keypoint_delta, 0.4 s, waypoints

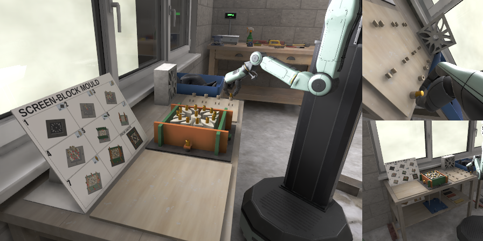R 307 414 1387, 9 93 36, -97 0 24, 5, tips 19 39 149, 21 74 150, 8 53 90, -13 48 80. Base. Camera 466, 1 40 92, 100 -2 0

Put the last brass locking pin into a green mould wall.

R500500500495499501505499499t500506499i501494499m500500499r500500500 B500500500
